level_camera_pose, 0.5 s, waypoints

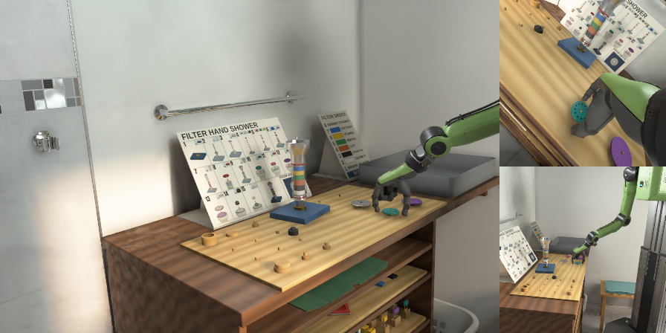R 372 399 1191, -2 100 1, -85 -3 52, 39, tips 15 9 125, 15 84 126, 6 44 74, -10 40 66. Base. Camera 427, -1 21 98, 100 6 0
R593600548498600501415497552039t500500500i500500500m500500500r500500500 B500500500

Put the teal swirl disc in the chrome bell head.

R593600548498600501415498552032t500506500i500493500
